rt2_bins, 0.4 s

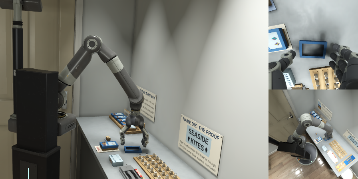R 225 -449 60, 0 -1 -100, 46 -89 1, 107, tips 0 -66 176, 30 65 178, 0 64 178, -30 65 178. Base. Camera -1189 -888 658, 94 30 -18, 32 -94 7

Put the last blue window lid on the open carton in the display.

0 128 128 120 128 128 128 75 128 128 128 128 128 128 128 128 128 128 128 128 128 128 128
